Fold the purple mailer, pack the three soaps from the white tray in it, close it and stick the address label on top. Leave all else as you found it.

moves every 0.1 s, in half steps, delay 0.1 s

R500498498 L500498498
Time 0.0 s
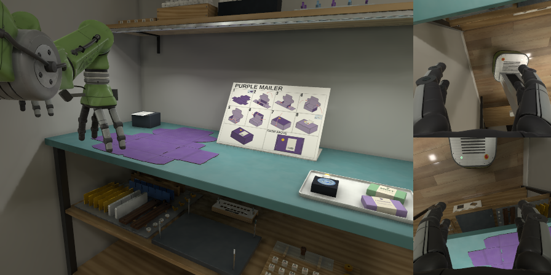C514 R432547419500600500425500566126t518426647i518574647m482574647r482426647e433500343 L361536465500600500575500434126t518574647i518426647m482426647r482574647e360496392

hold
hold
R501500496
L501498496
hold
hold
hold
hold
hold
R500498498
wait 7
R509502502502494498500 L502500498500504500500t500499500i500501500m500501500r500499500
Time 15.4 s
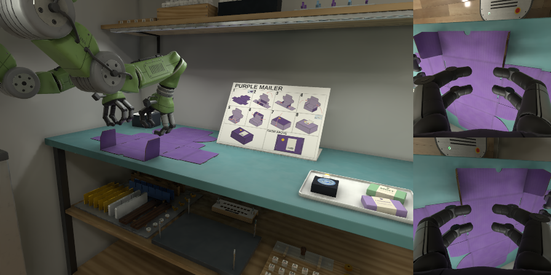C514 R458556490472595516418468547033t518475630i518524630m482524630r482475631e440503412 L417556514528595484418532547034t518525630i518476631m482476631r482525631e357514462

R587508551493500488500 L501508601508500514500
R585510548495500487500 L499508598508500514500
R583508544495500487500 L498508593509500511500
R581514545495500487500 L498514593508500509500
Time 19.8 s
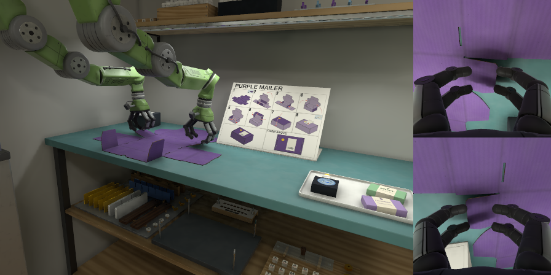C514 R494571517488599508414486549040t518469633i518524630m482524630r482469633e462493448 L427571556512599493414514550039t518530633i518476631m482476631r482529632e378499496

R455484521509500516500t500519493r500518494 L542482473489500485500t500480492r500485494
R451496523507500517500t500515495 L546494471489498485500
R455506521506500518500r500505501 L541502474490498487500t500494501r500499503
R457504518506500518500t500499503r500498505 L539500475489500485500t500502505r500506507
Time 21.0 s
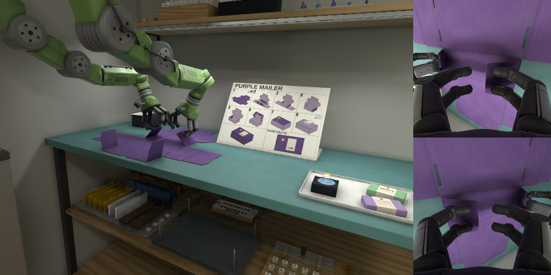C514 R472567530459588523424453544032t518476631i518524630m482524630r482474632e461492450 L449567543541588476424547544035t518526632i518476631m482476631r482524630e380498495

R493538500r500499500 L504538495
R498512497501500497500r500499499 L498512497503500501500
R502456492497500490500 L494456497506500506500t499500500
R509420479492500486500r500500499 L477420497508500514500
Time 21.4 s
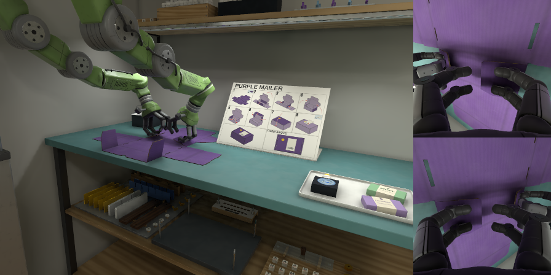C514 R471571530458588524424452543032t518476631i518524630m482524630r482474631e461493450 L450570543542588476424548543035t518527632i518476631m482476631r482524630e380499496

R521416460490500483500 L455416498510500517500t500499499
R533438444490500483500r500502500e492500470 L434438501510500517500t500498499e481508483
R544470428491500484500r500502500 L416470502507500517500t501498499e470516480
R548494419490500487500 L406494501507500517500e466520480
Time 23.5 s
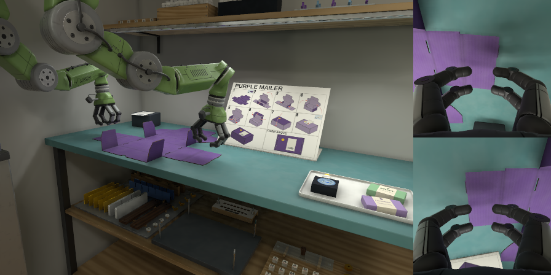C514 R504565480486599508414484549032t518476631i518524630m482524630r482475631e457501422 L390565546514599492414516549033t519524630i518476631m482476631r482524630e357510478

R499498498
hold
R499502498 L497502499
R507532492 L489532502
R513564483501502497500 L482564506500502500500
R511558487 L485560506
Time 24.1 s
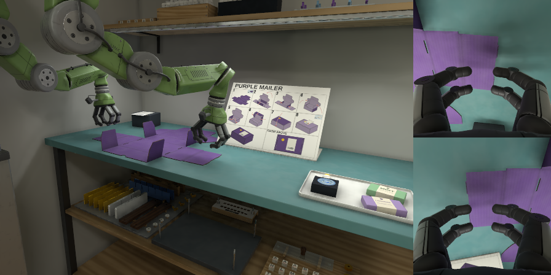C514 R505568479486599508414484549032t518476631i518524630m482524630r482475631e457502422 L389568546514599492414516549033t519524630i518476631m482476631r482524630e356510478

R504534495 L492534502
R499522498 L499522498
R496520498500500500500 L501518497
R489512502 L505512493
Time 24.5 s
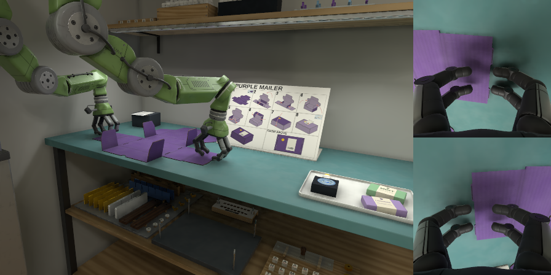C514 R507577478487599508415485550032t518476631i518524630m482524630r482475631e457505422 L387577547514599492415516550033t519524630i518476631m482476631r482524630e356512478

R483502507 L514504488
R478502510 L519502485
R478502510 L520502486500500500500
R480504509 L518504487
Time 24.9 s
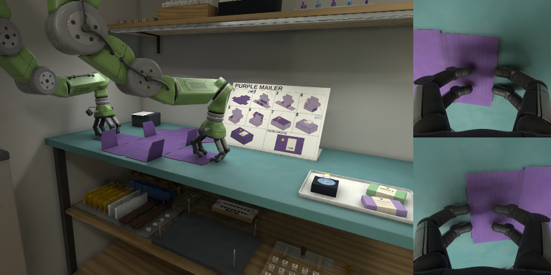C514 R504578479488599508414486550037t519471631i518524630m482524630r482472631e456505422 L390578546513599493415515550037t519529631i518476631m482476631r482528631e357513477

Rt500506499r500506499 Lt499494499
R487502505t500509498r500508498 L511502491t499491499r500492499
R487496505t500511497r500510497 L509494492t499489498r500490498
R489490504t500513497r500512497 L510488494t500487498r500488498
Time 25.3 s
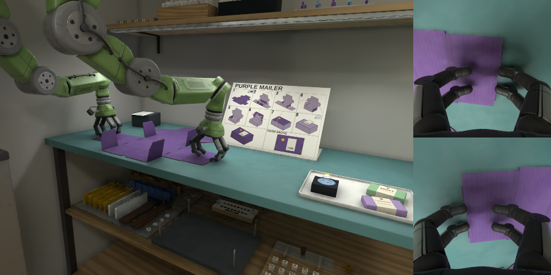C514 R503578479488599507414486550040t519468633i518524630m482524630r482468632e456505422 L390578545512599493415514550041t518532632i518476631m482476631r482532632e357513477

R487484505t500514495r500513496 L512484493t500485496r500487497
R485478506t500515495r500514496 L512480489t501484495r500486496
R481476507t500516494r500515495 L515476487t501483494r500485495
R475474509t500517493r500516494 L519474485t501482493r500484495
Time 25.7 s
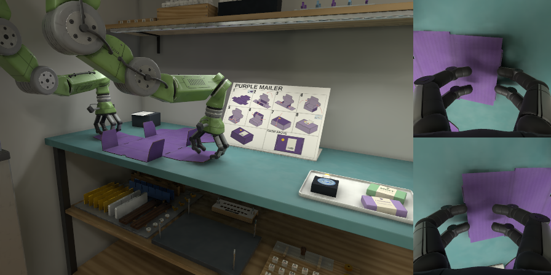C514 R503574480488599507414486550039t519469633i518524630m482524630r482469632e455504421 L391574545512599493414514550040t518532634i518476631m482476631r482531633e357512477

R470474512t500518493r500516494 L527472482t500481492r500483494
R464476518t500518493r500516494 L534474478t500481492
R459480521t500517494r500515495 L538478474t500482492r500485495
R454486524502500508500r500511498 L544484472494500494500t500485494r500488497
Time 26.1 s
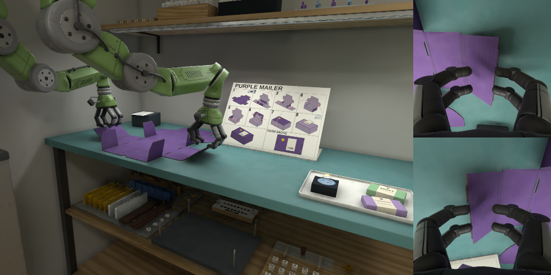C514 R501566481489599507414487550032t519476628i518524630m482524630r482477628e454502422 L393566544512599494414513550034t519525629i518476631m482476631r482524629e358510476

R459490521504500511500r500504502 L541490474492500491500r500495501
R482490506503500510500t500500503r500498505 L516490488493500492500t500498501r500502505
R507488492502500508500t500496505r500493507 L490486503494500494500t500503504r500507507
R512490489t500493506r500491507 L484488505t500508506r500509508
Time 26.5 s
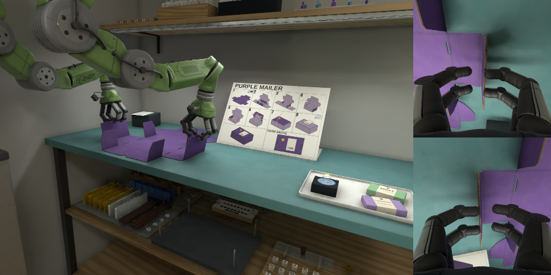C514 R494561485484598510415482549019t519489624i518524630m482524630r482488624e453500422 L399561540516598491415518550020t519511623i518476631m482476631r482511624e359509476

Rt500490505r500491505 Lt500511506r500509505
Rt500491503r500493502 Lt500510504r500508502
Rr500495500
Rt500497500
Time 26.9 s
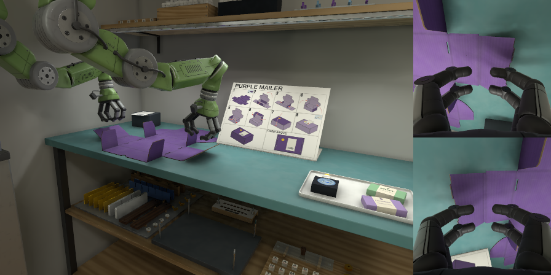C514 R496560484482598510415480549029t519479630i518524630m482524630r482478631e454500421 L398560541518598490416521549030t519521630i518476631m482476631r482521631e358508476

hold
R507504496502502503500t500496500i500504500m500504500r500496500 L493504504498500497500t500504500i500497500m500497500r500504499
R523514487509502511500t500491502i500509502m500509502r500491502 L478516515493500488500t500509502i500491502m500491502r500509501
R533526481513500518500t500488507i500514510m500514510r500486509 L468526521489500481500t500512507i500486509m500486509r500514509
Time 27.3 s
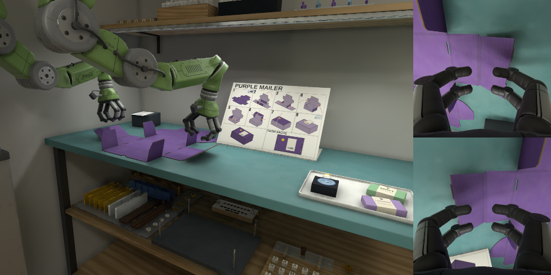C514 R497560483481598511416478549033t519475630i518525630m482525630r482475631e454500421 L397560541519598489416522549034t519525630i518475631m482475631r482525631e358508476

R535534480513500523500t500485514i500514515m500514515r500486514 L467534519487500477500t500515515i500486515m500486515r500514515
R525534483512500521500t500485514i500512512m500512512r500488512 L476536514488500479500t500515514i500488512m500488512r500512512
R509526492511500515500t500490509i500510508m500510508r500489508 L489528504491498484500i500490508m500490508r500511508
R489516504509500511500 L508516493495498487500
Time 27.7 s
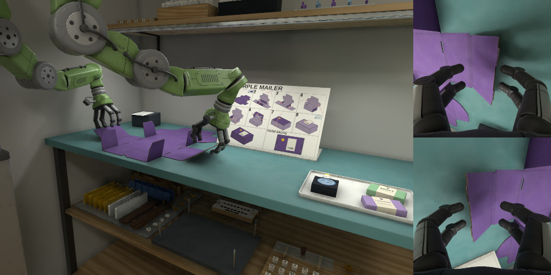C514 R503567480466592519421461547067t519458643i518541644m482541644r482459643e463500422 L391567545533592480420539547067t519542644i518459644m482459644r482541644e354509482

R466508517507500512500 L529508479495500487500i500496501m500496501
R451502523507500512500 L543502471493500488500r500501500
R449498524507500512500t500498500 L547498469494500490500t500501500
R452494525506500510500 L546494471494500490500
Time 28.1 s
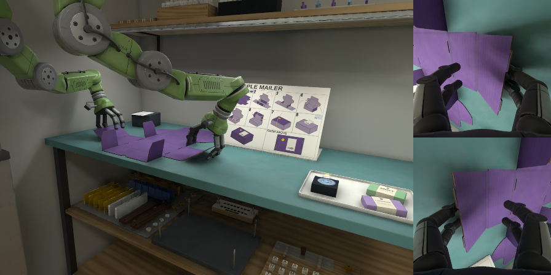C514 R497569483458587525425451544078t519454647i518548647m482548647r482452647e463501422 L397569542542587475424549544078t519547647i518452647m482452647r482548647e354509482

R455492526505500509500 L544492472494500490500t500501500
R458484524507500508500 L541484474495500491500
R461474520507500508500r500501500 L537474476495500491500
R464464518505500509500 L534464478495500491500
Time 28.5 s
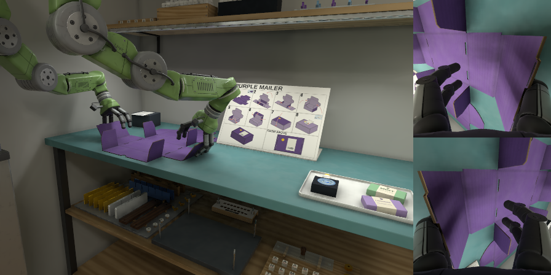C514 R486567490452583529428444542081t519451647i518548647m482548647r482450647e458501422 L408567535548583472428556541081t519549647i518452646m482452646r482549646e356510479

R464458518506500510500r500503500 L533458477494500490500r500497500
R464456518505500509500t500504500r500502501 L533456477495500491500r500496501
R464456518504500507500t500507500i500494500m500494500r500505501 L534456478496500493500t499497500r500496501
R461460520503500505500t500510500i500488499m500488499r500512500 L537460476496500493500r500495501
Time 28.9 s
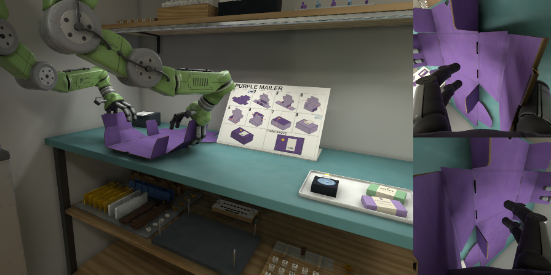C514 R480559494448579531432439540082t519450647i518548647m482548647r482451647e456499422 L414559532552579470431561540082t519550647i518452646m482452646r482551646e357509477

R459466521503500505500t500511500i500486499m500486499r500516499 L537466476t499496499
R457474522t500507499i500493499m500493499r500510499 L541474474498502497500t500496500
R457482525t500505500 L542482473
R458492524i500501500m500501500r500504500 L541492474r500495500
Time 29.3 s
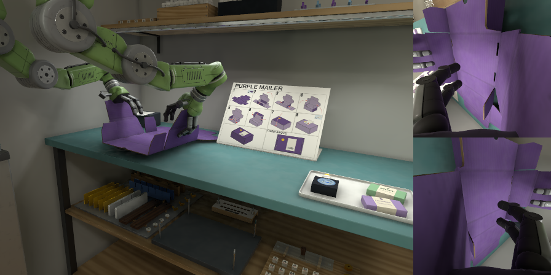C514 R471551498446578532433437539062t519457647i518535646m482535646r482457647e453497421 L423552527555577468433563539082t518549646i518452646m482452646r482550647e358507476

R464500521i500503500m500503500r500503500 L535500477r500494500
R485490506500500500500t500503500i500504500m500504500r500502500 L513490490500500500500t501495500
R522462483496500493500t500497500i500508501m500508501r500498500 L473462513504500507500r500495500
R550440467492500486500t500495500i500508501m500508501r500497500 L445440529511500515500
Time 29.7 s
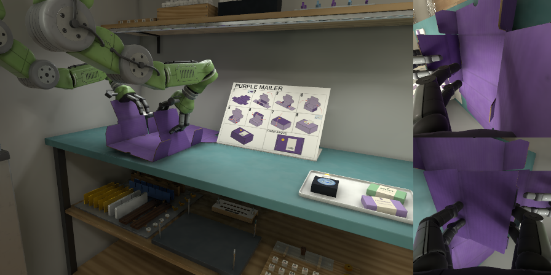C514 R465550502446578532433437540063t519459647i518537646m482538646r482458647e451497422 L429550523554578468433563539079t518547647i518452646m482452646r482547647e360507474

R557434463487500477500t500500499i500502499m500502499r500499500 L438432533515500522500t500499500r500500499
R552438466484498472500t500498500i500503500m500503500r500497500 L445436529516500528500t500502500r500502500
R539444475483498471500t500498500i500503500m500503500 L460444523515500530500t500503500r500503500
R521454488480500470500t500499500i500503500m500503500r500499500 L479456512516500532500
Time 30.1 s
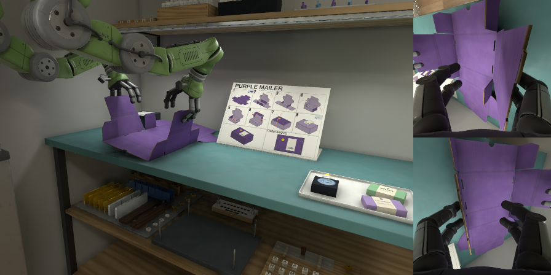C514 R476537495458587525424451544071t519456646i518543646m482543646r482456647e452490421 L417537530542587476425549544077t519545646i518452646m482452646r482546646e360500476

R498464501480500470500t500498500i500504500m500504500r500497500 L502464499518500531500r500501500
R490474506486500476500t500498500e490492510 L509474492514500524500e522472494
R492486502493500488500i500502500m500502500e493500508 L506486494507500512500e512482497
Re499500503 Le505496501
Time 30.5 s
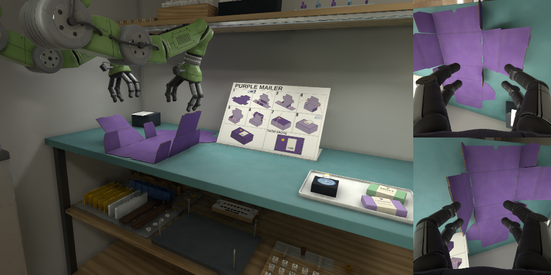C514 R479529494478597513417474549078t519453647i518547647m482547647r482453647e450486424 L416529531522597487416526548080t519548646i518452646m482452646r482548647e364494476

hold
hold
hold
R484506500499472491500 L532508528507496512500t500499500i500502500m500502500r500498500e532486528
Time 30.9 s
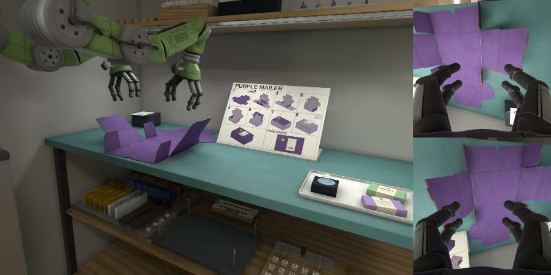C514 R478529494479597512416476549080t519452647i518548647m482548647r482452647e449486424 L416529531521597488416524548080t519548646i518452646m482452646r482548647e364493476

R468514505498442480500e494508506 L565520557513492523500t500494500i500509500m500509500r500491500e568478553
R466520508496432477500 L579534561514492524500t500498500i500502500m500502500r500498500
R466520508497432479500 L573552550514494520500t500495500i500507500m500507500r500493500
R465524507498432480500 L559574531510496513500t500501500i500497500m500497500r500502500
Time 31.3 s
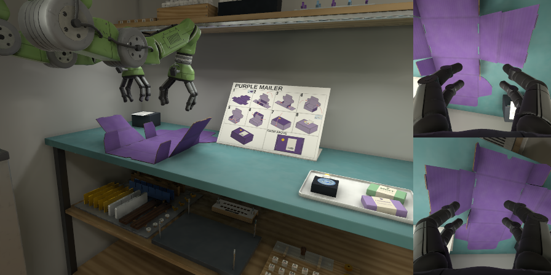C514 R474532495488599505403487518080t519452647i518548647m482548647r482452647e446488426 L427534540508599494412510546071t519544646i518457646m482457646r482543647e375490485

R465528504498432485500 L543586510507498508500r500502500
R468536505498432489500 L527584498506500503500
R470546508500430493500 L514576496505500501500
R472554511502430496500 L505568497
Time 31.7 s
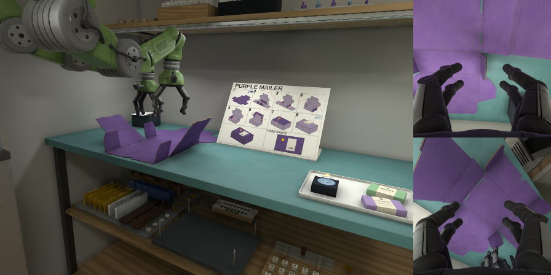C514 R467539497498600500406498467080t519452647i518548647m482548647r482452647e442495426 L437551545500600498411501545074t519545646i518455646m482455646r482544647e384493489

R475562512502430499500 L502558499
R477570513500430500500 L500534500
R479578512500434500500 L499512498
R483584507502456499500
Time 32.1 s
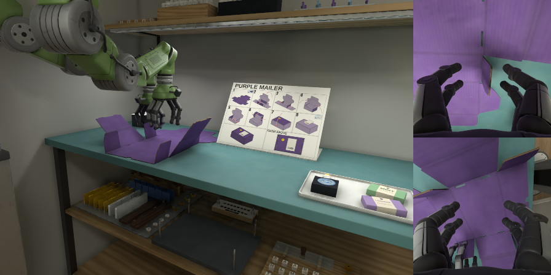C514 R462553500500600500436500423080t519452647i518548647m482548647r482452647e441504427 L438563545499600499411500545075t519545646i518455646m482455646r482545647e385496489

R489586502502476499500
R496572498
R499552498
R501536497 L499498498
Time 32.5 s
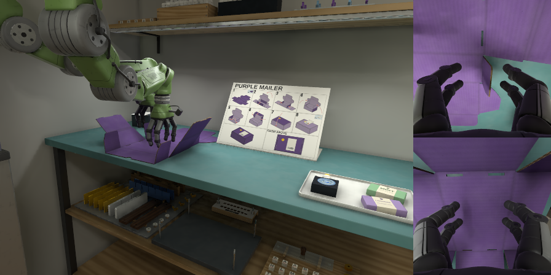C514 R459570501500600499455499410080t519452647i518548647m482548647r482452647e440510427 L438563545500600500411500545075t519545646i518455646m482455646r482545647e385496489

R499526498
R499516498
hold
Rm500498501
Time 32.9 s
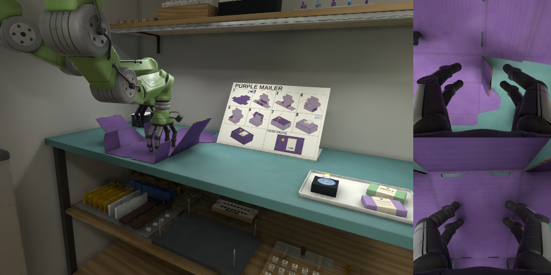C514 R460575501500600500455500411081t519452647i518549646m482549646r482454646e440511427 L438563545500600500411500545075t519545646i518455646m482455646r482545647e385496489

Ri500498501r500498501
Rm500497501r500497501
Ri500497501r500496501
Rm500496501 Lt500496500i500508500m500515500r500485500
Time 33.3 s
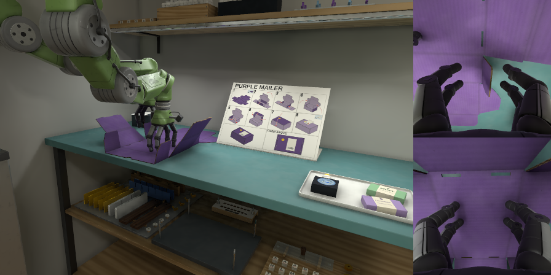C514 R460575502500600500455500411082t519452647i518550646m482550646r482454646e440511427 L438563545500600500411500545075t519545646i518455646m482455646r482545647e385496489

Ri500496501r500495501 Lm500511502r500488502
Rm500496501 Lm500515499r500484499
Ri500496501m500495501r500495501 Lm500515499r500485499
Rr500494500 Lm500515498r500484498
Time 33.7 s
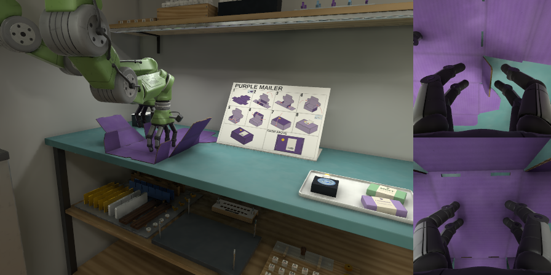C514 R460575502500600500455500411081t519452647i518549646m482549646r482454647e440511427 L438563545500600500411500545064t519541646i518462646m482468647r482531647e385496489

Lm500513499r500486498
Ri500495501m500495501 Lm500513498r500487498
Rm500495501r500494500 Lm500513498r500487497
Rr500493501 Lm500513497r500487497
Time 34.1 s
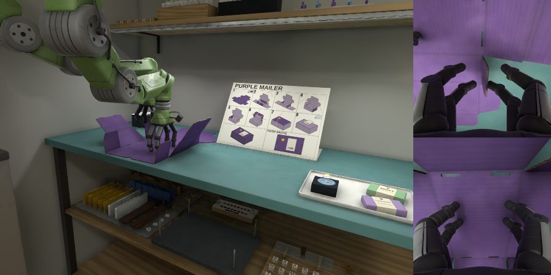C514 R460575501500600500455500411081t519452647i518549646m482549647r482453646e440511427 L438563545500600500411500545063t519541646i518462646m482484645r482515645e385496489

Rm500494501 Lm500512497r500488497
Ri500495501 Lm500509498
Lm500512497r500488496
Rr500493500 Lm500513495r500486494
Lm500514494r500485493
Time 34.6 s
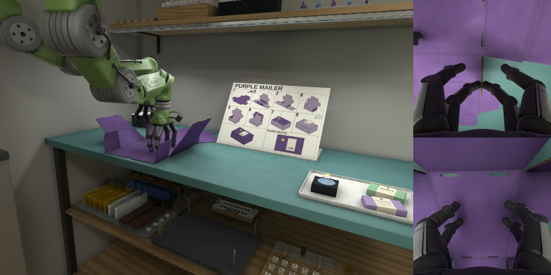C514 R460574501500600500455500411080t519452647i518548647m482549647r482453647e440511427 L438563545500600500411500545063t519541646i518462646m482493645r482507644e385496489

Lm500516491r500484491
Rr500493500e498510492 L501504502
Lr500484491
Rm500494500r500493500
Ri500495500
hold
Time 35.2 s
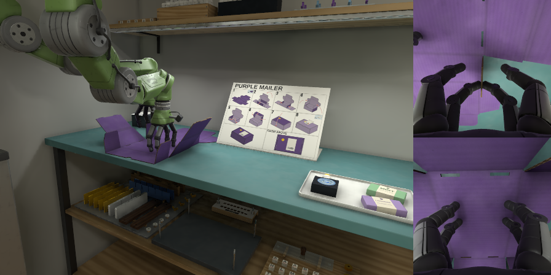C514 R459575501500600500455500410080t519452647i518548647m482548647r482452647e440511427 L438563545500600500411500545063t519541646i518462646m482493644r482507644e385496489

hold
L500498496
L500494488
L501492481501500502500
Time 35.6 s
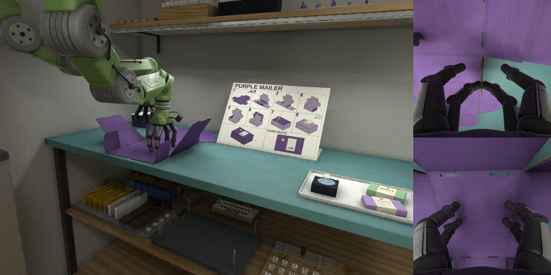C514 R459575501500600500456500410080t519452647i518548646m482548646r482452646e440511427 L438563544500600500411500545063t519541646i518462646m482493644r482507644e385496489

Ri500495501 L499490475502500503500
L495490471
L493492467500500504500
L489494465501500506500
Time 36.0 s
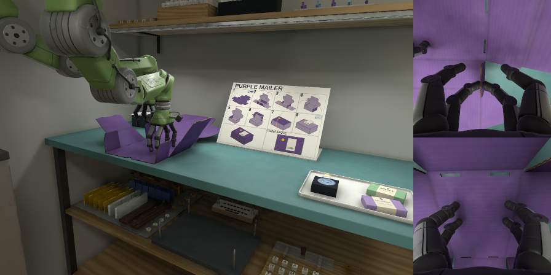C514 R460575501500600500456500410080t519452647i518548646m482548646r482452646e440511427 L437561539498600502410498544063t519541646i518462646m482493644r482507644e384498485

L485496462501502506500
L483500462502502503500
L482506460504500502500
Ri500494501m500494501 L480510461504500502500
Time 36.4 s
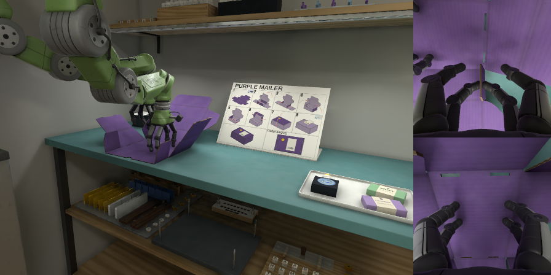C514 R460575501500600500456500410080t519452647i518548646m482548646r482452646e440511427 L434560532496600504411494545063t519541646i518462646m482493644r482507644e380500479

L481516463503500501500
L484522463502500499500
Rm500495501 L482526464503500498500
L485528470
